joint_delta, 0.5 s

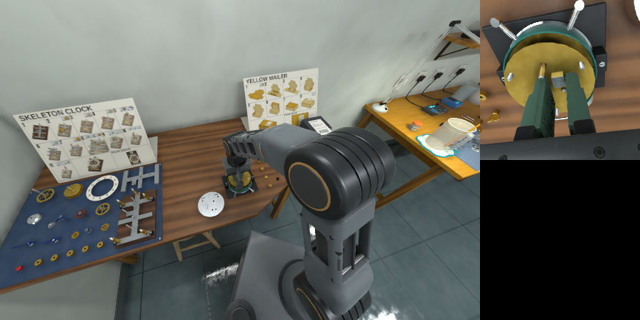R joints -46 21 111 0 48 12, 353 306 79, 0 0 -100, -56 83 0, 16. Torso joints 472. Base. Head 17 52. Camera 12 189 643, 59 18 -79, 29 -96 0

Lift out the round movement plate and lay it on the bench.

R502508505506484494484 B500500500
